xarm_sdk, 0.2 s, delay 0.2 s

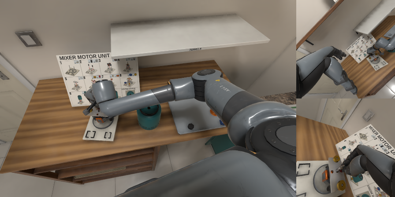R 549 90 1037, 5 3 -100, 87 49 6, 0, tips 15 40 123, 24 48 124, 6 50 123, -13 42 58. L 389 327 1486, 0 1 -100, -94 34 0, 96, tips 17 13 122, 29 -106 123, 6 -107 125, -18 -107 121. Base. Head -20 54. Camera 119 -25 1589, 56 -20 -80, -34 -94 0
right.set_servo_cartesian([549.3, 90.0, 1036.9, 176.8, 0.2, 119.5])
right.set_gripper_position(0)
right.move_thumb(14.9, 39.9, 123.5)
right.move_index(23.6, 48.2, 124.1)
right.move_middle(5.6, 49.9, 123.0)
right.move_ring(-13.5, 42.1, 58.2)
left.set_servo_cartesian([389.5, 327.5, 1486.4, 180.0, 0.5, -110.2])
left.set_gripper_position(850)
left.move_thumb(16.9, 12.7, 121.9)
left.move_index(29.1, -106.0, 123.5)
left.move_middle(5.6, -106.9, 124.6)
left.move_ring(-18.0, -107.0, 121.0)
base.move(0.0, 0.0, 0.0)
head.move(-19.7, 53.6)

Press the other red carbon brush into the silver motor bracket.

right.set_servo_cartesian([551.0, 89.8, 1042.5, 176.6, 0.2, 119.5])
right.move_thumb(15.9, 43.9, 122.5)
right.move_index(23.6, 51.3, 124.1)
right.move_middle(5.6, 50.9, 124.0)
right.move_ring(-13.5, 41.3, 60.7)
left.set_servo_cartesian([390.9, 327.3, 1485.5, 179.9, 0.4, -110.2])
